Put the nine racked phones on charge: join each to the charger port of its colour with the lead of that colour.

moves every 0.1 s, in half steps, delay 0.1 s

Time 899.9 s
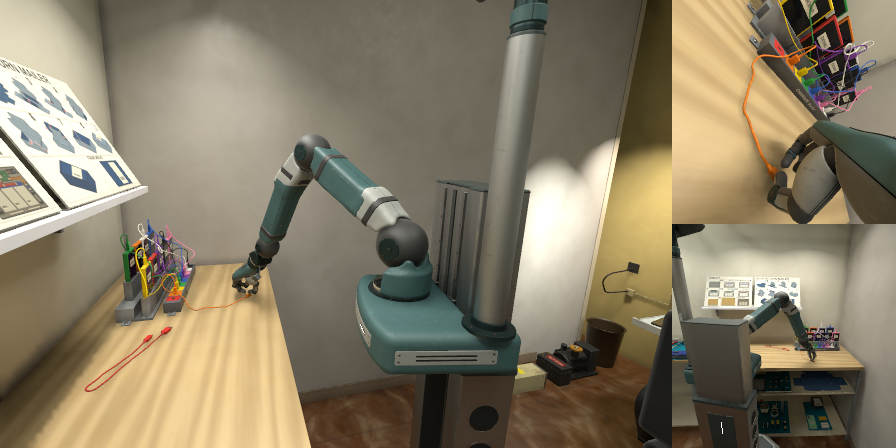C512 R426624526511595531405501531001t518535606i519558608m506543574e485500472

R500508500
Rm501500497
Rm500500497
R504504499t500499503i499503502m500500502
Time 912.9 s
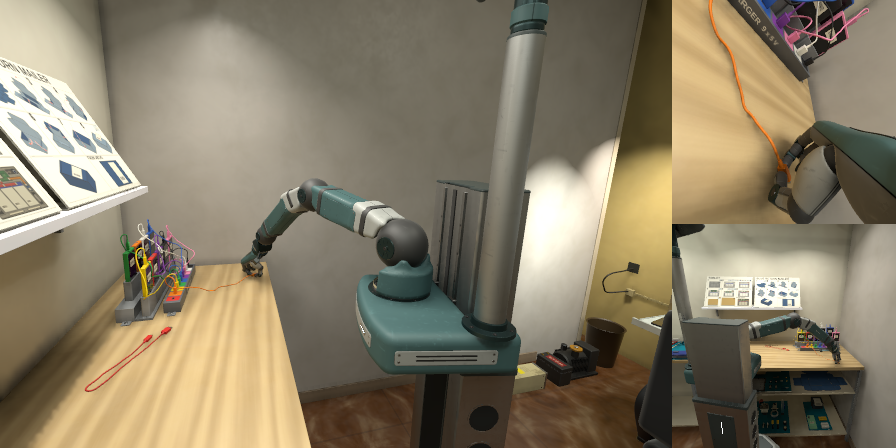C512 R421627575518594529411504544000t518534607i519554607m507544565e486530491

hold
Rt500501499i500499499
Rt501500500i500499500
Rt500498500i500502500
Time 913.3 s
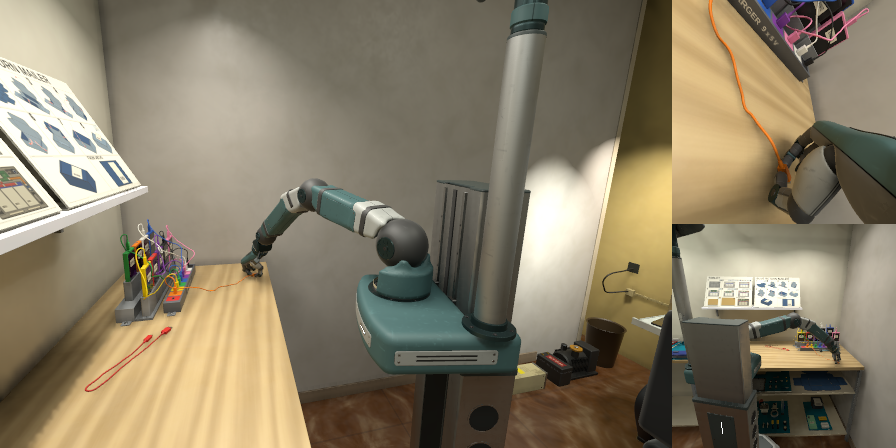C512 R421627575518594529411504545000t518534607i519554607m507544565e486530491

Rt500495500i500504500
Rt500494501i499508500m500500502
Rt500495501i499510501m500499505
Rt500498500i499509502m500500506
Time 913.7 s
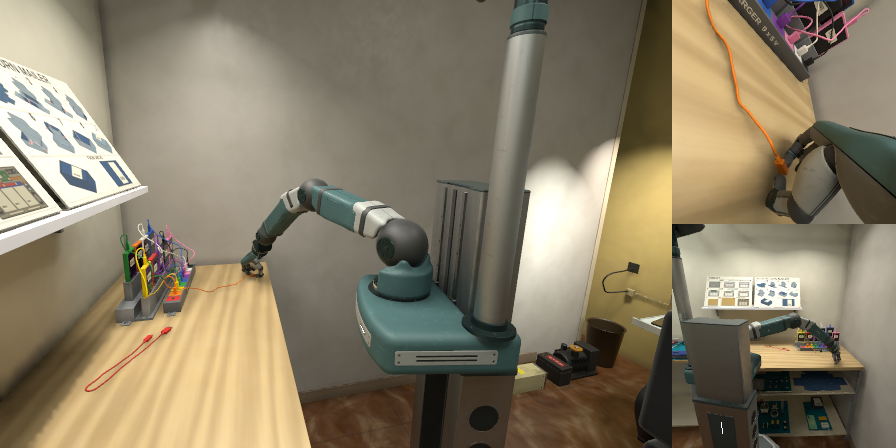C512 R421627575518594529410504544007t518530607i519558606m507544566e486530491

Ri499507501m500500506
R500494500t499496499i498509501
R500482500t500499500m500500503
R503474501497506503500i499503501
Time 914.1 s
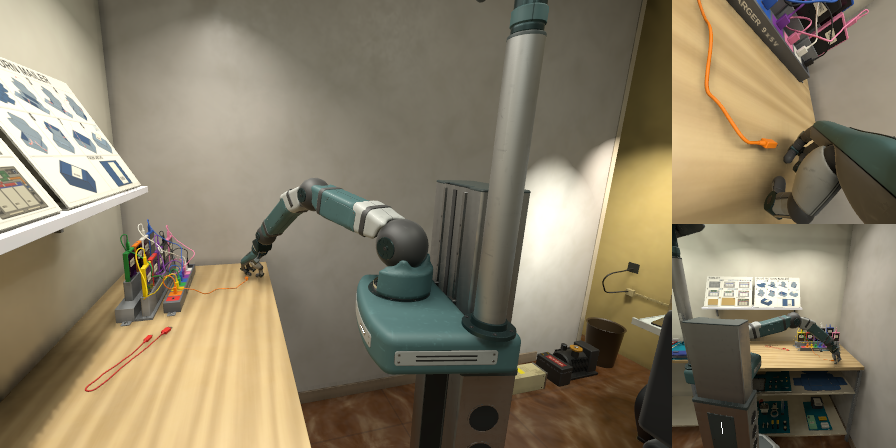C512 R421625575518594528410504544016t517526606i517570608m507544573e486529491

R506472500494514508500i500497500
R510478499489522512500t500501500
R514480498486528517500i501496500
R514482498486530517500i500498500
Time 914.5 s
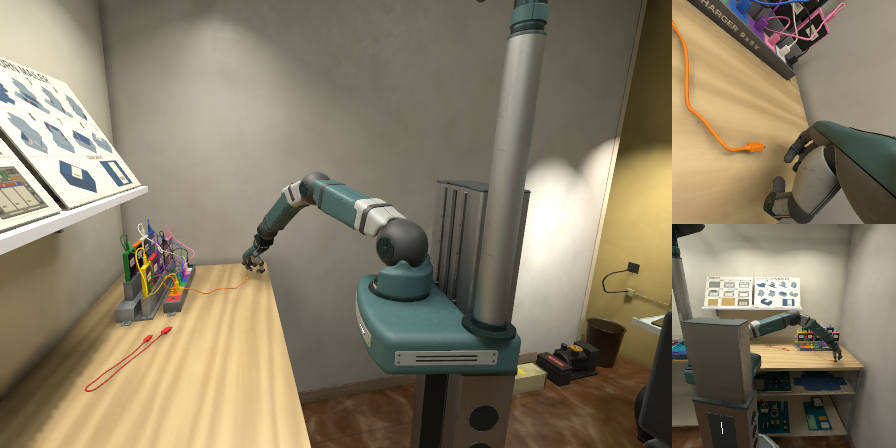C512 R422621574514597521416501555013t518527607i517568608m507544574e487525490

R512486498486528517500
R508490500491520511500
hold
R502498499
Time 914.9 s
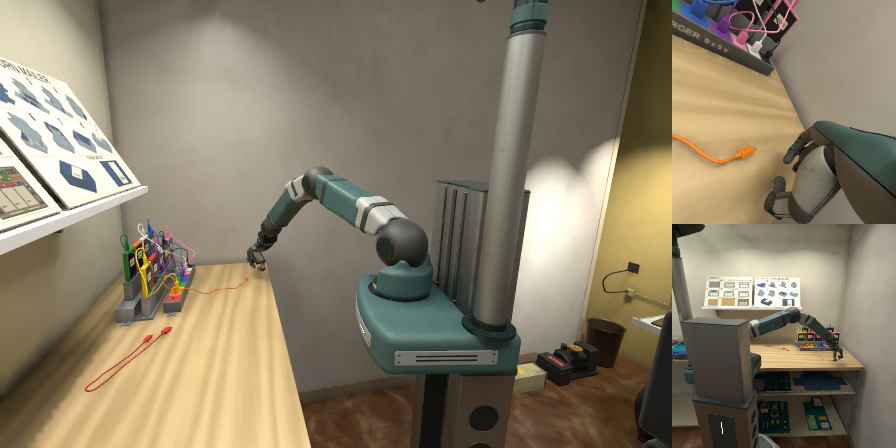C512 R424618573507599511427497569012t517528607i517566608m507544574e489521490

R500500500500500500500
R500500500
hold
hold
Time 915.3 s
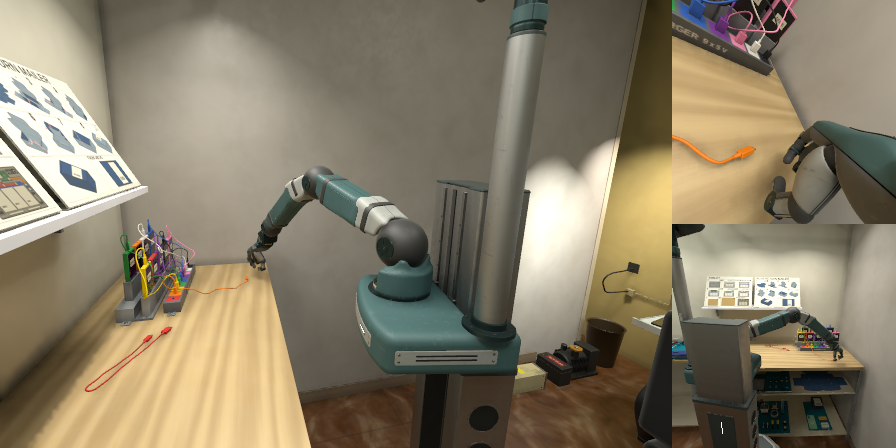C512 R424618573507599511427498569012t517528607i517566608m507544574e489521490

hold
hold
hold
hold
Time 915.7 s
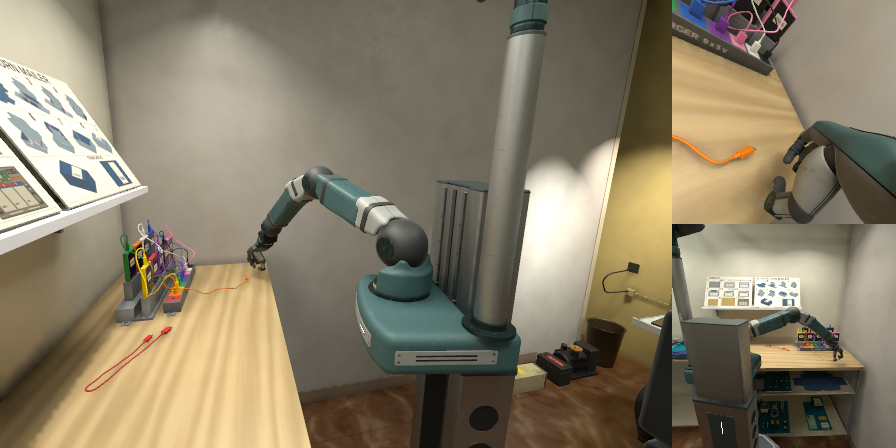C512 R424618573507599511427497569012t517528607i517566608m507544574e489521490

hold
R494498495507490496500t500504500i501495500
R491498492516478491500
R488498487521468487500i501495500
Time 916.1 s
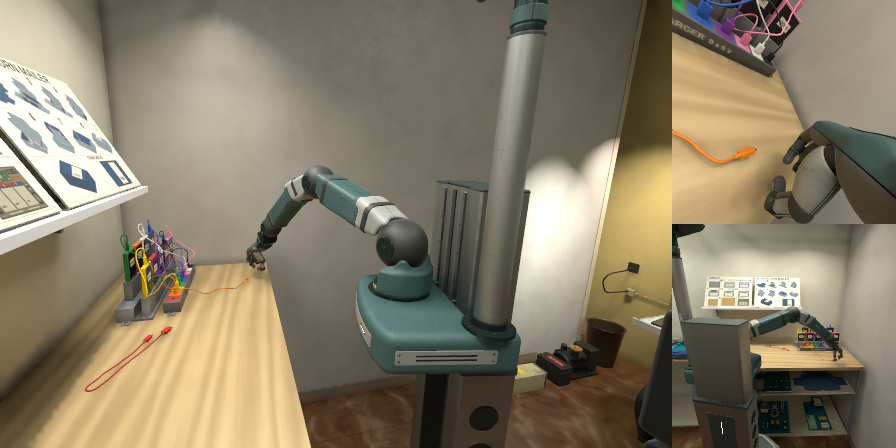C512 R423618573509598517422496562008t517530607i518563608m507544574e489520489

R483498486525464486500t500502500i500495500
R483500485526464483500t500502500i500495500
R483500485528464483500t500499500i500499500
R485498486530464482500t500501499i500497499m500500499
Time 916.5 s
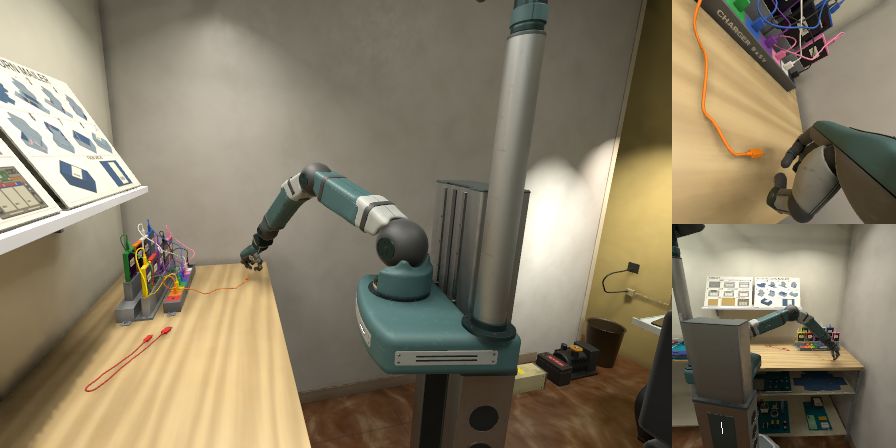C512 R420618571513592536409496542003t517533607i518558608m507544574e487518488

R485498486530464482500t500503500i500499500m499500500
R484500484530466482500t500504500
R484502484530466482500t501500500i500499500m500500501
R485502486530468482500t501501498i501497498m500500499
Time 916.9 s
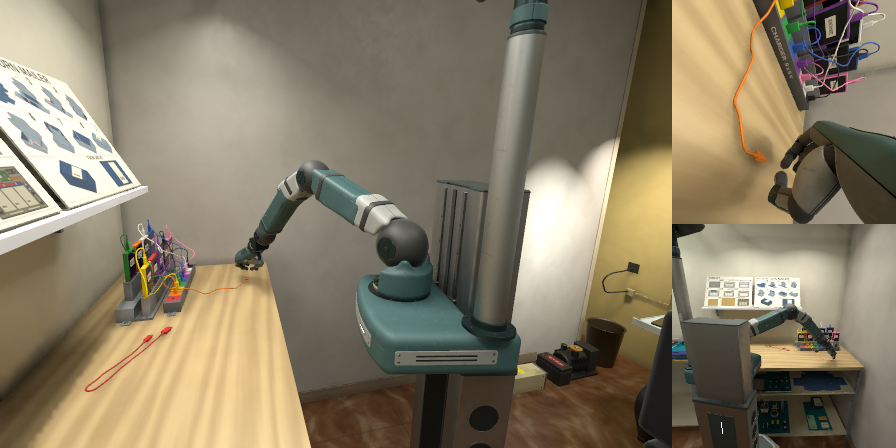C512 R417617568511578562401504513000t518535607i518557608m506544574e485516485

R487500485530468482500t500502500i500499500m500500501
R489500487527474485500t500501499i500498499m500500499
R491500490522480489500t500502499i500498499m500500497
R494500495t499500500i500500499m500500501
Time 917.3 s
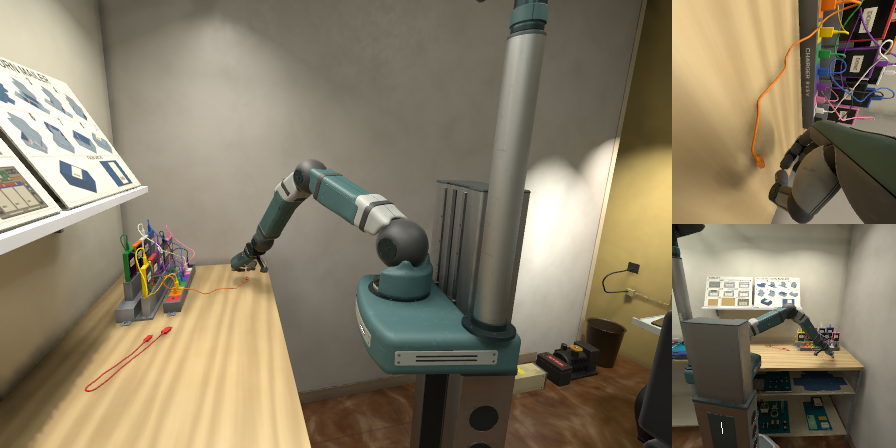C512 R414616566505563578401514495000t518536605i519555607m506544573e484516483

R499502498503496497500t500501501i500502501
R500500500m500500502
hold
hold
hold
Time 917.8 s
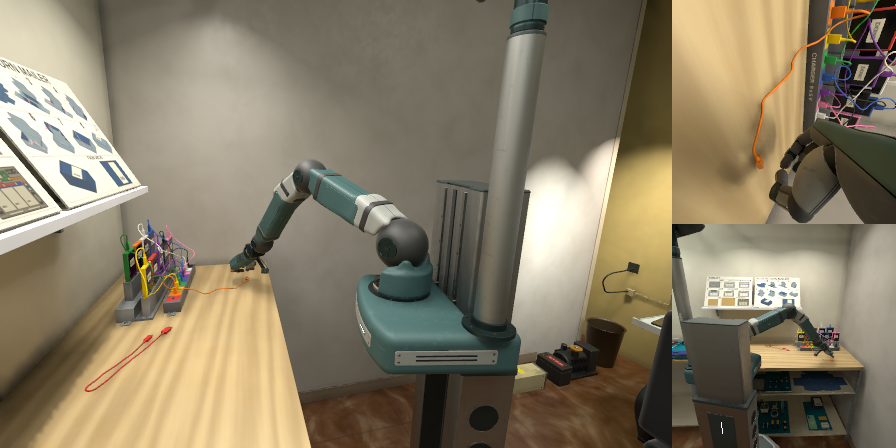C512 R414617566504562579401515493000t518537606i519557608m506544574e483516483

R497514499
R496530499
R497532499
R497524499
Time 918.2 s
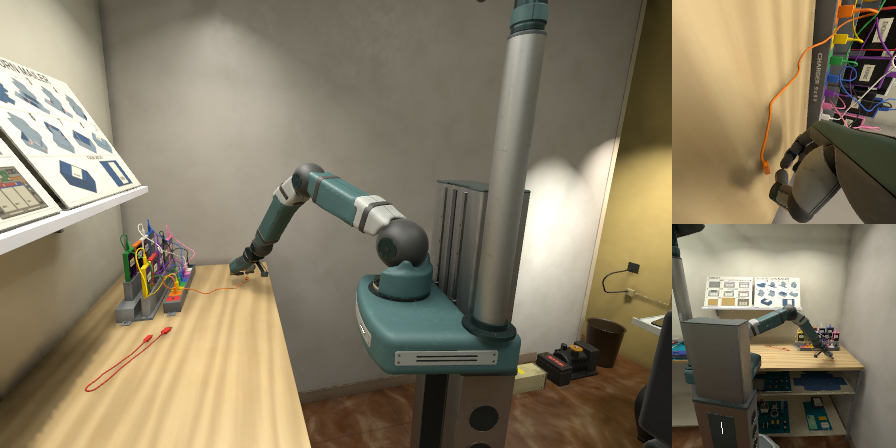C512 R413621566504562578401515493000t518537606i519557608m506544574e482520484

R499514498
hold
R500504500
R500506500
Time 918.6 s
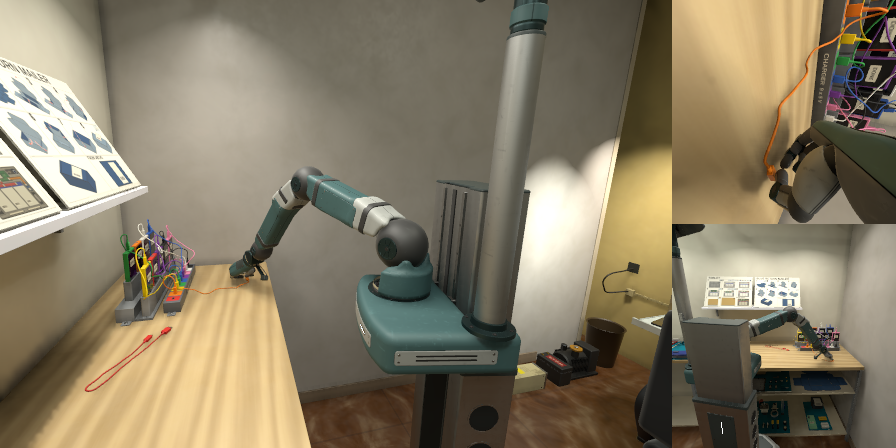C512 R413623566504562578401515493000t518537606i519557608m506544574e482521484

hold
R502502499
R504504501
R507506502
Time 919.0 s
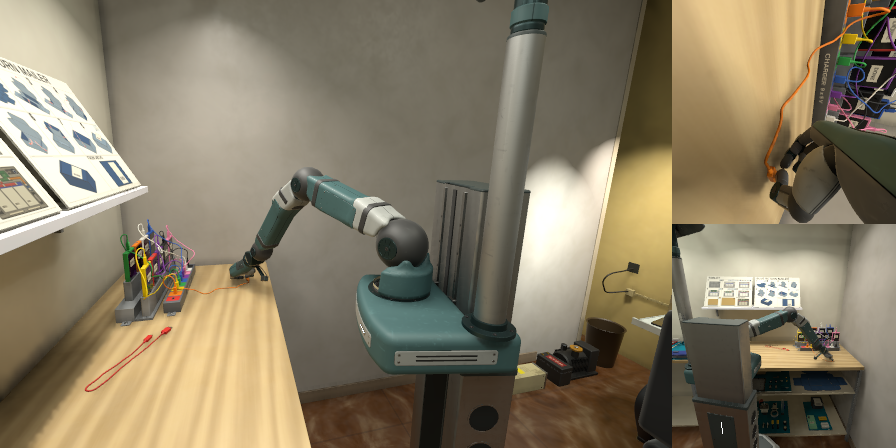C512 R413624566504562579401515493000t517537606i519557608m506544574e482522484

R508508504500502500500
R508508504
R511506501
R513504500
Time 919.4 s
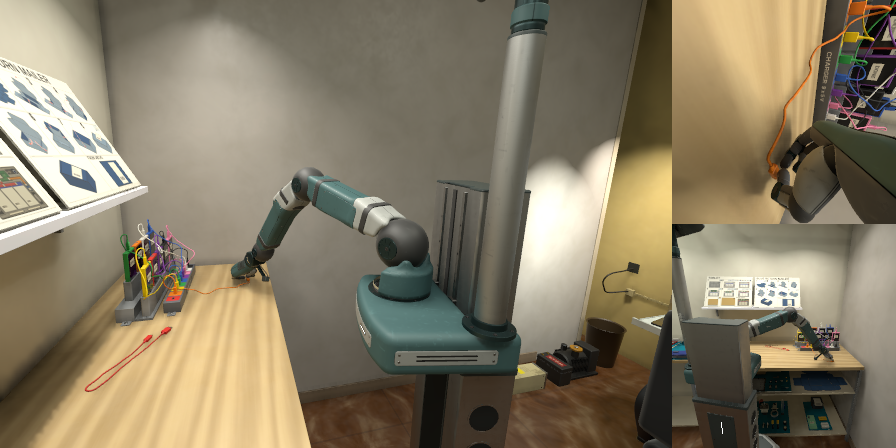C512 R414624567505562579401515494000t516538605i519557608m506544574e482522485

R509506501t502498502
R504508501
hold
R503510501t503498503
Rt504498503
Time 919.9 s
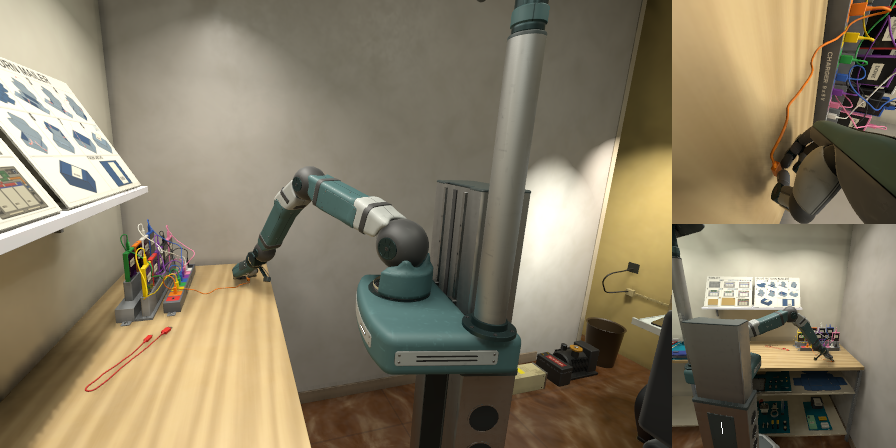C512 R416624567505561579401515494000t516538606i519557608m506544574e483521485

hold
Rt505498503
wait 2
R503512501t505494503i499502500
R503516501
Rt506493503
hold
R502514499
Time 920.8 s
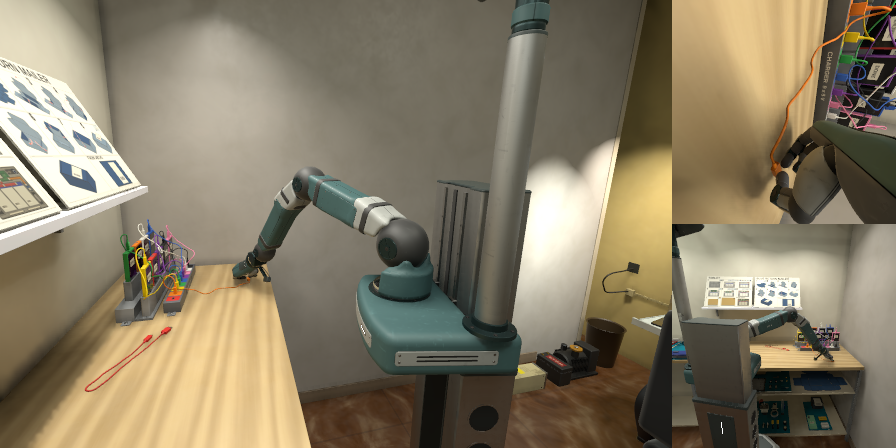C512 R416624567505561579401515494001t516535606i518559608m506544574e483521485

Rt507496503
hold
Rt508499501
Rt502501500i500501500
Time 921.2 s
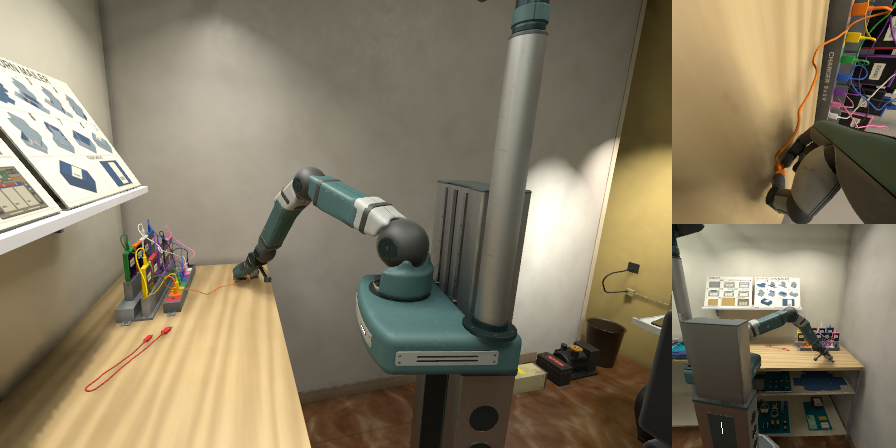C512 R416625567505562579401515494005t520531608i518559608m506544574e483522485

Rt502502499
Rt500502499i501495500
Rt498502498
hold
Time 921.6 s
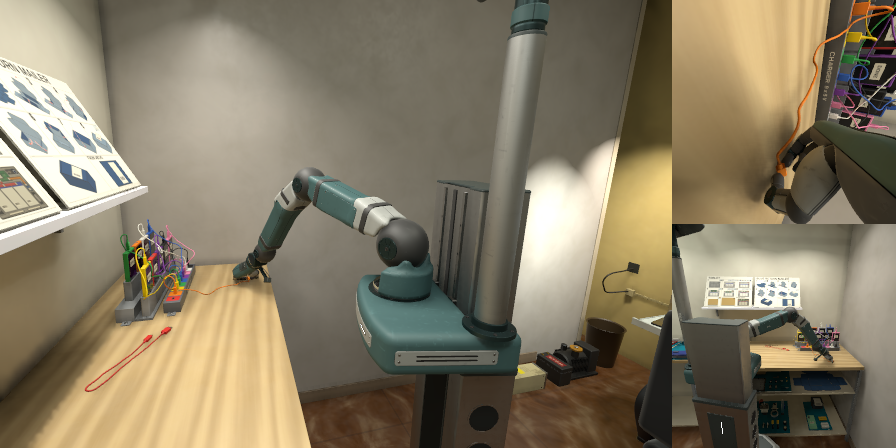C512 R416625567505562579401515494005t520531608i518559608m506544574e483522485

Rt498504498i500499499
Rt500506497i501498497m500500497
Rt500505498
Rt501505499i501496498m500500497
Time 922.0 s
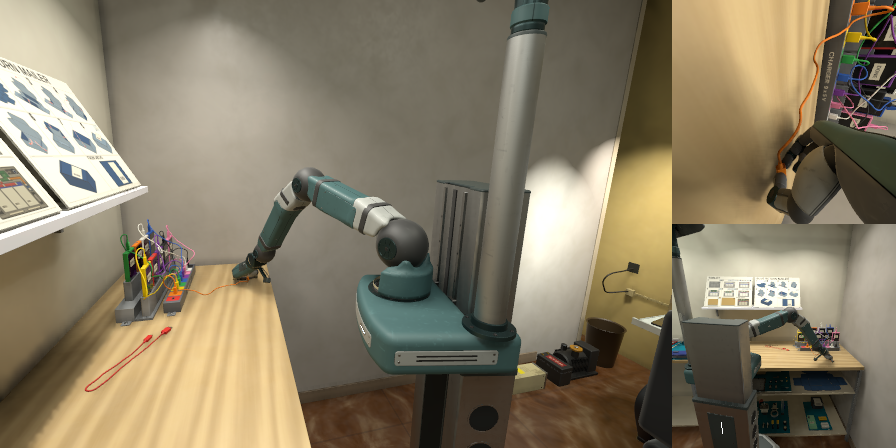C512 R416625567505562579401515494002t518533606i518557608m506544574e482522485

Rm500500497
Rm500500497
Rm500500497
Rm500500497
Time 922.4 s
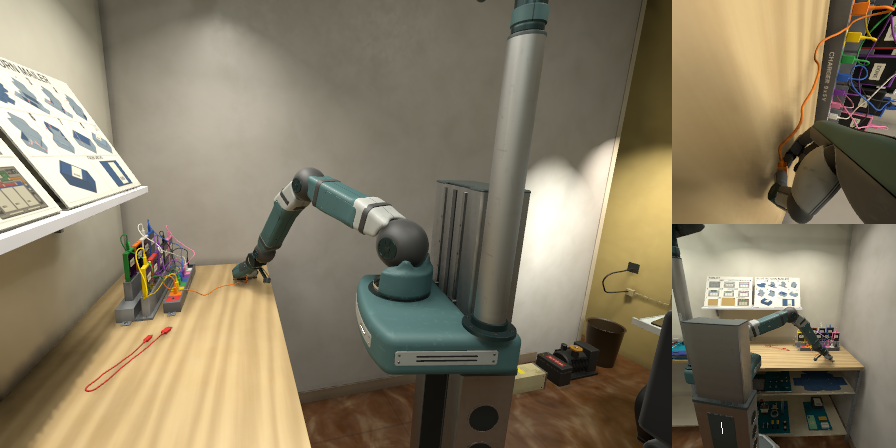C512 R416625567505562579401515494000t519536606i519556607m506544569e482522485

Rm500500497
Rm500500497
R503506501498502501500
R501504502489508504500t500502499m500501498
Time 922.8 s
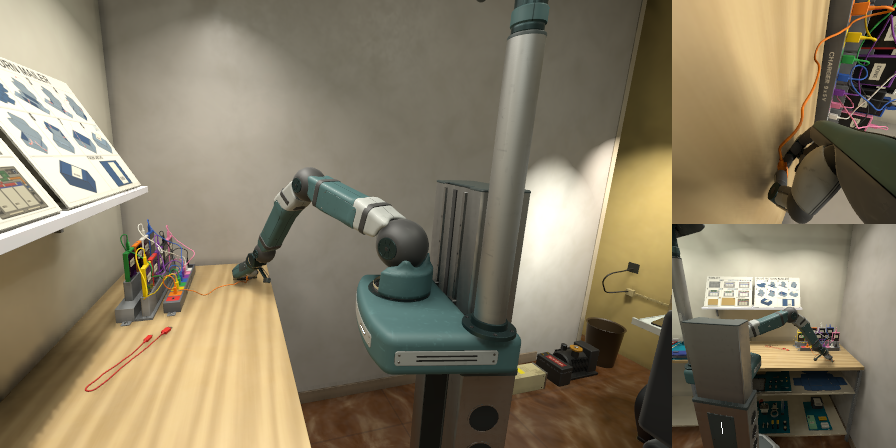C512 R416625567505562578401515495000t519536606i519556607m506544565e482522485

R496504501480516509500i500498499m500501499
R494502502476520512500t500501499m500500501
R494502502475522512500i500499500
R495502504475522512500m500500502
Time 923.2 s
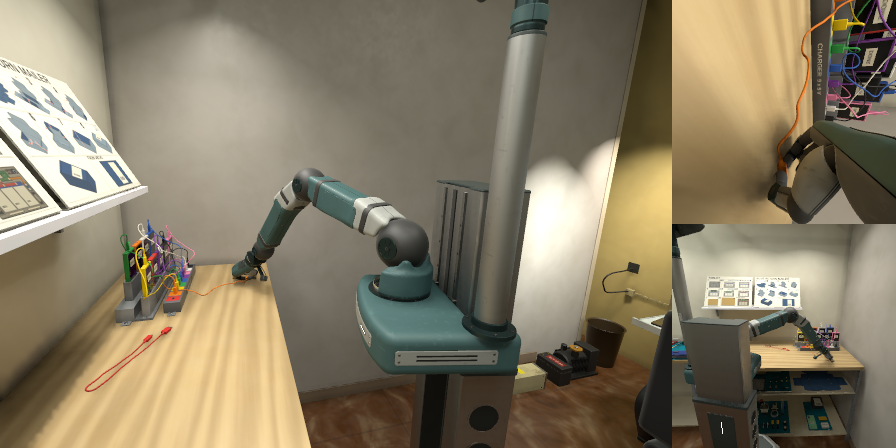C512 R415626566509573568400508504000t518535606i519555607m506544565e483522485

R497502503476522512500m500500502
R497502503476524512500m500500502
R495502504474524510500
R495502504476524510500m500500502
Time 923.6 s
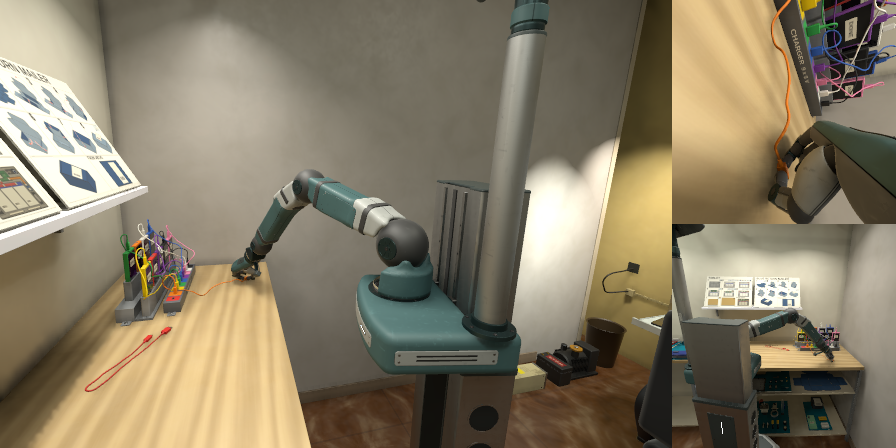C512 R414626566512585551402502521000t518535606i519555607m507544567e483524486

R495502504476526512500
R496500501476526512500
R496500501478526509500
R495500504478526509500
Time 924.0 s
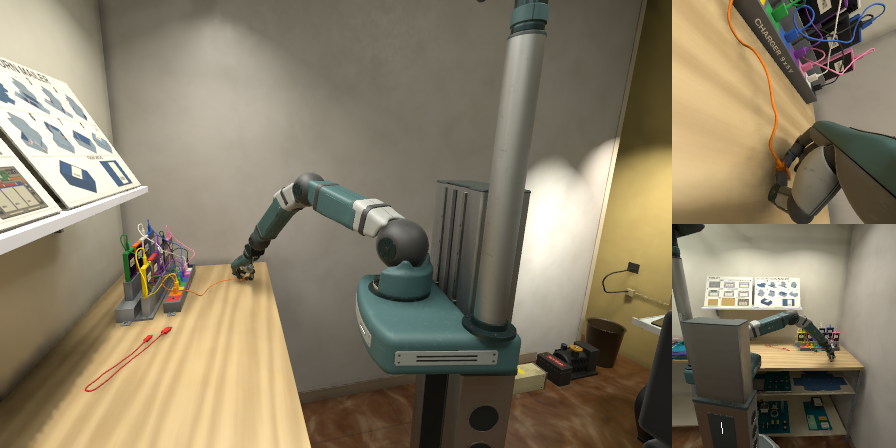C512 R413627566513593535407500537000t518535606i519555607m507544568e483526487

R495500504480526509500
R496502501480526510500
R496500501480528510500
R496500501483528512500
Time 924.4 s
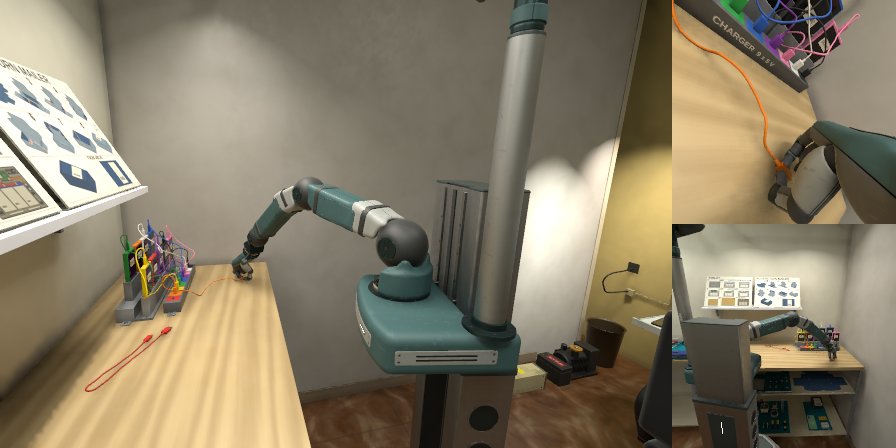C512 R412627565511598515417501556000t518535606i519555607m507544568e483530488

R496502501486526515500
R496500501488526516500
R496500501488526514500
R496500501492516509500
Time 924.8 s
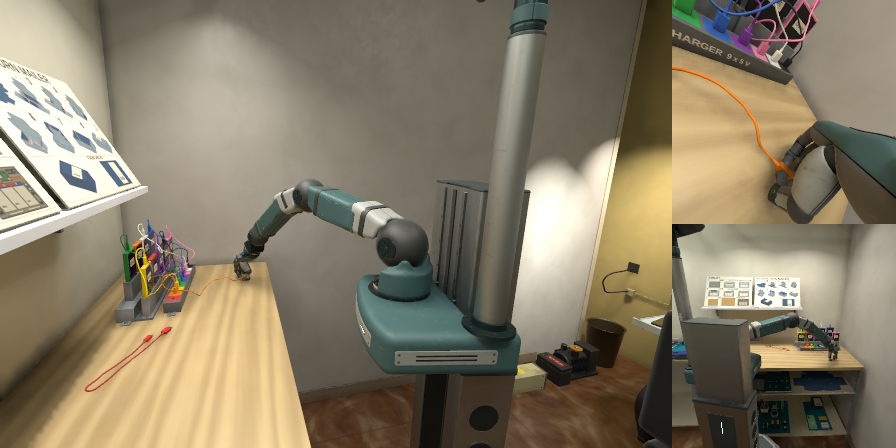C512 R411627565504600504429500570000t518535606i519555607m507544568e483530488

R498500501497506503500
R500500500
hold
hold
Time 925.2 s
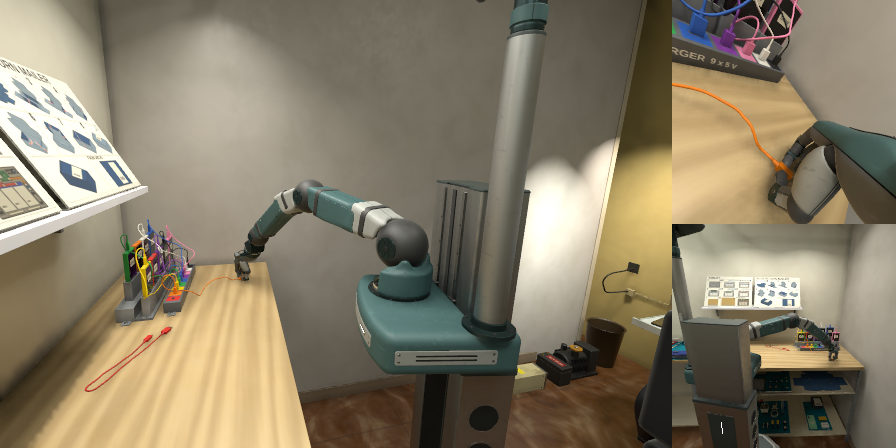C512 R411627565500600500434500575000t518535606i519555607m507544568e483531489

hold
R500498500502498499500t500502500
R499496503509488495500i500498499
R498492507516476491500m500500499
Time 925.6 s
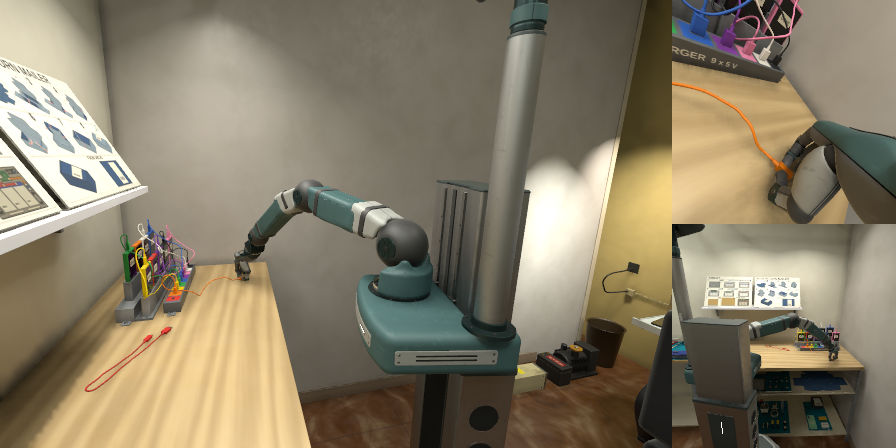C512 R411627565500600500434500575000t518535606i519555607m507544568e483530489

R499490509523468486500
R499488511529462485500
R499488509530460482500
R499488509532460482500
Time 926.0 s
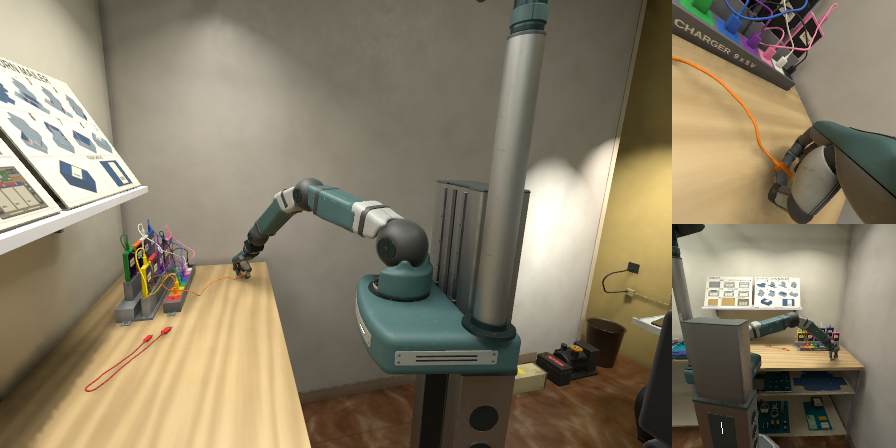C512 R411625568507598518418496558000t518535607i519555607m507544568e483529488

R497490509534462483500
R496494508534464483500
R495496506534464483500
R497496505534466483500
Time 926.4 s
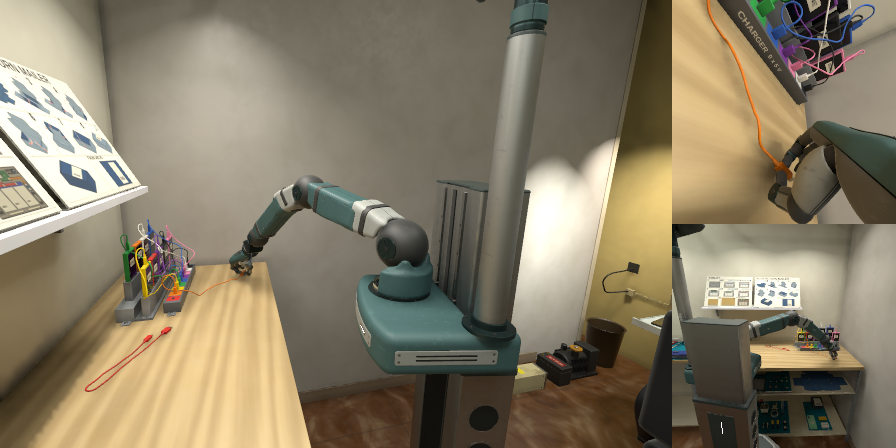C512 R410623571511589544405496531000t518535607i519555607m507544568e483527487

R499496504531472486500
R499496504524480488500
R499498503513488494500
hold
